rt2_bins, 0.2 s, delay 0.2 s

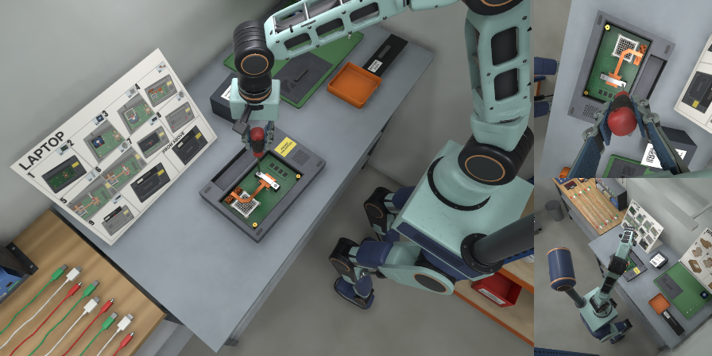R 465 233 189, 0 -1 -100, 82 57 -1, 31. Base. Camera 179 574 884, 27 -36 -89, -79 -61 0

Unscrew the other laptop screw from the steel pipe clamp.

0 127 128 128 128 128 40 254 128 128 128
